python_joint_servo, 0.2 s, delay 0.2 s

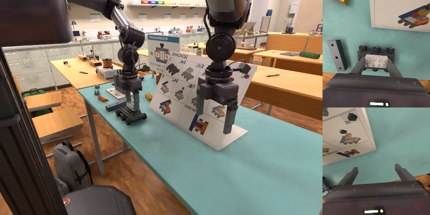R joints 86 58 -107 99 -70 -5 130, 457 -304 133, 0 0 -100, 0 -100 0, 110. L joints 76 24 -113 110 -67 -22 5, 325 62 66, 0 0 -100, 18 -98 0, 63. Torso joints 792. Base. Camera 119 -656 402, 39 81 -44, 90 -44 -2
right.servo_j([1.509, 1.018, -1.869, 1.719, -1.226, -0.083, 2.262])
right.gripper.move(0.110)
left.servo_j([1.329, 0.411, -1.968, 1.912, -1.171, -0.378, 0.085])
left.gripper.move(0.063)
torso.move(0.792)
base.move(0.000, 0.000, 0.000)

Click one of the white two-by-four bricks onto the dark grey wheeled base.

left.servo_j([1.312, 0.405, -1.976, 1.886, -1.154, -0.385, 0.073])
left.gripper.move(0.053)
